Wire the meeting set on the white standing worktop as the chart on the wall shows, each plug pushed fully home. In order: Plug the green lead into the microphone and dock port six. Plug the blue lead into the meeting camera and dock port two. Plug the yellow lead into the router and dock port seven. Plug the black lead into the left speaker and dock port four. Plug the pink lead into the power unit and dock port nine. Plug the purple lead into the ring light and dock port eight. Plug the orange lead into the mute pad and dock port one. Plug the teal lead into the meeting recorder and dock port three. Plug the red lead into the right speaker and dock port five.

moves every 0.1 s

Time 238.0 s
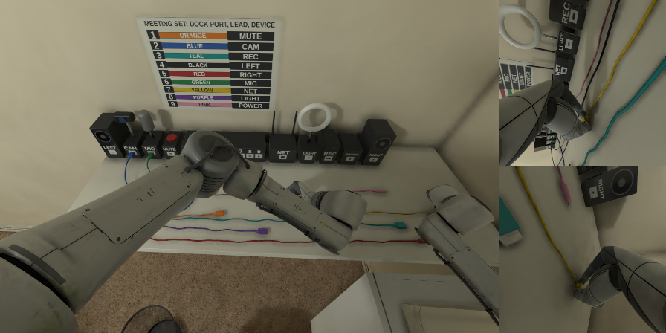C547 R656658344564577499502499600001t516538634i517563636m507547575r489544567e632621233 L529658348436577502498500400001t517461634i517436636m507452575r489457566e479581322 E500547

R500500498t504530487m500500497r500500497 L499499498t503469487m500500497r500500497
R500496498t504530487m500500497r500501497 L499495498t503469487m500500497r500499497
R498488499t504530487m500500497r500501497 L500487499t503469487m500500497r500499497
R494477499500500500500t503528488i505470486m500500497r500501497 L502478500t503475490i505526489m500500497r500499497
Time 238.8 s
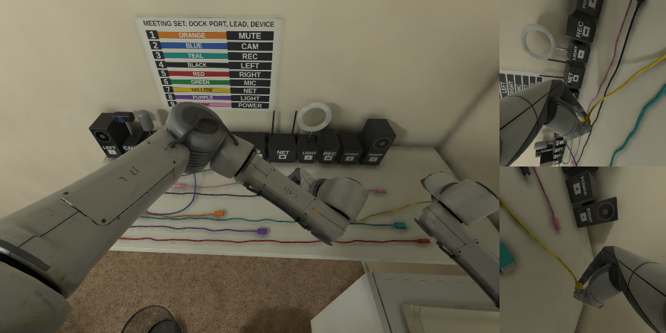C547 R643644347564577507489500599002t516537634i517564636m507548568r489546560e635617235 L527644351437577512481500402003t516462635i517436636m507451568r489454560e473569327 E500547

R449495511500482500500t503524491i505475490 L483495511500518500500t502477491i504524490
R448497512500481500500t503527489i505472488 L482497510500518500500t503473489i505527488
R448497512500481500500t504529488i506470486 L482497510500518500500t503470488i506529487
R448498512500481501500t504531487i506468485 L482497510500518500500t504468486i507532485
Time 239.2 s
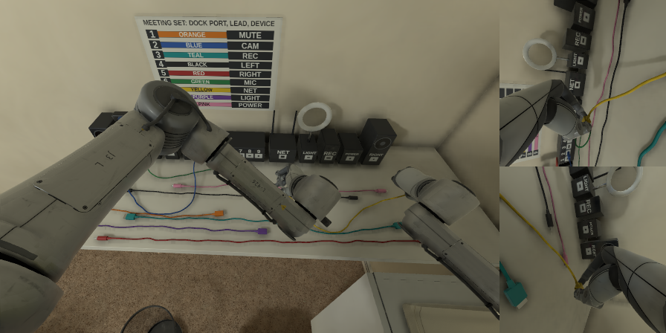C547 R622643352561576523464500593002t516538634i517563636m507548568r489547560e635616238 L520643356442576529456500410002t516462635i517436636m507451568r489453560e462562331 E500547

R448497512500481501500t504531487 L482497510500518500500t503468486
R448497512500480501500t504531487 L482498511500518500500t503468486e470484505
R449498512500481501500t504530487 L482498511500518499500t503468486e468483504
R449498512500481501500t504530487 L482498511500518499500t503468486
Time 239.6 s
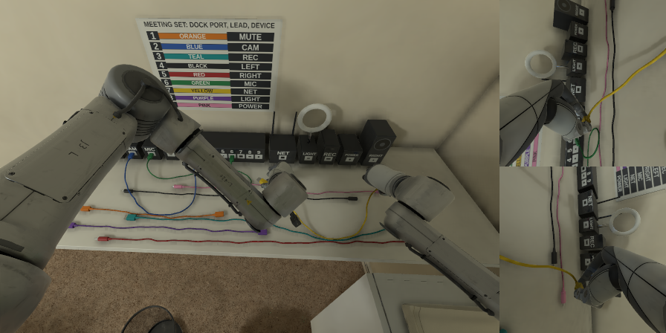C547 R601643358552576538440500580002t516538634i518563636m507548568r489547560e634617245 L514643362452576543434501425002t516462635i517436636m507451568r489453560e449556334 E500547

R448499512500480501500t504530487 L481499511499518499500t503468486
R449497513500480500500t504530487 L481498511499518500500t503468486
R449498513500481500500t504530487 L481498511500518500500t503468486i506532484
R449499513500481501500t504530487 L481498511500519499500t503468486e465490496
